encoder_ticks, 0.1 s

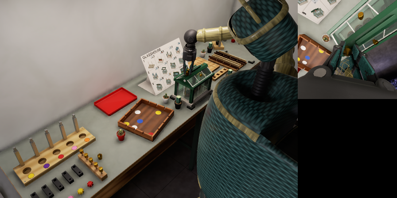R joints 111 64 61 106 -84 -78 86, 706 -408 252, 0 0 -100, -73 -68 0, 23. Torso joints 806. Base. Camera -240 676 1134, 61 -49 -62, -63 -78 0
3312,2775,2742,3254,1092,1159,3031,23,806,0,0,2048

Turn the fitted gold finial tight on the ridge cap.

3314,2774,2740,3255,1093,1159,3322,0,807,0,0,2048
